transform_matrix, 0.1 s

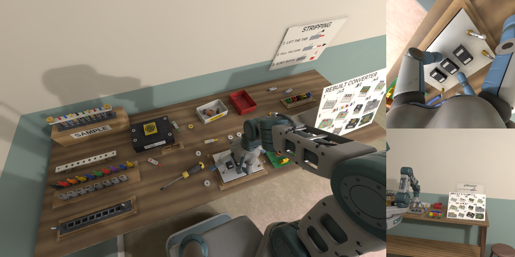R 231 387 46, 0 -1 -100, 2 100 -1, 55, tips 0 -37 156, 124 0 138, 0 36 156, -120 0 140. Base. Head 70 58. Camera -36 228 696, 18 50 -85, 94 -34 0
matrix: -1.000 0.019 0.001 0.231 0.019 1.000 -0.005 0.387 -0.001 -0.005 -1.000 0.046; gripper: 0.055; thumb: 0.000 -0.037 0.156; index: 0.124 0.000 0.138; middle: 0.000 0.036 0.156; ring: -0.120 0.000 0.140
base: 0.000 0.000 0.000
head: 1.220 1.012

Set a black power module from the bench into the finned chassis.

matrix: -1.000 0.019 0.002 0.231 0.019 1.000 0.000 0.388 -0.002 0.000 -1.000 0.065; thumb: 0.000 -0.038 0.156; index: 0.125 0.000 0.136; ring: -0.123 0.000 0.138
head: 1.219 1.012
